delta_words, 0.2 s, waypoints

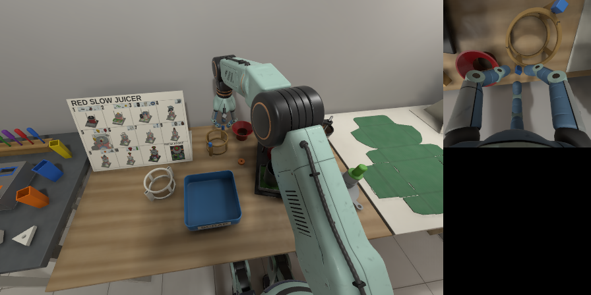R 9 534 574, -1 100 0, -87 -1 50, 28, tips 0 -22 146, 19 11 146, -19 11 146. Base. Head -8 51. Camera 644, 0 78 63, 100 0 0

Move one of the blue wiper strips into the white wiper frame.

R down 9 away 2 ccw 1 open 1t500500500i501500500m500500500 B500500500 E501500
